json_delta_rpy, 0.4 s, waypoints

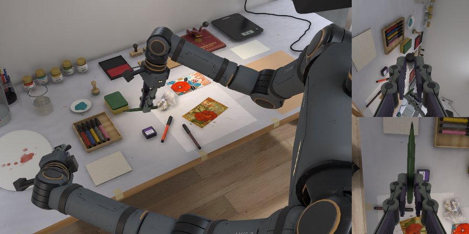R 563 -364 192, 26 9 -96, 71 -69 13, 9. L 696 -91 228, 40 -80 -44, 39 -28 88, 11. Camera 183 518 975, 23 -72 -66, -96 -27 -5

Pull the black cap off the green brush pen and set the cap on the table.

{"right": {"position": {"x": -45.6, "y": -110.5, "z": 20.9}, "rotation": {"roll": -2.5, "pitch": 6.7, "yaw": -5.1}, "grip": 0.00}, "left": {"position": {"x": 5.6, "y": -3.4, "z": 11.1}, "rotation": {"roll": -1.8, "pitch": 20.4, "yaw": 14.1}, "grip": 0.00}}
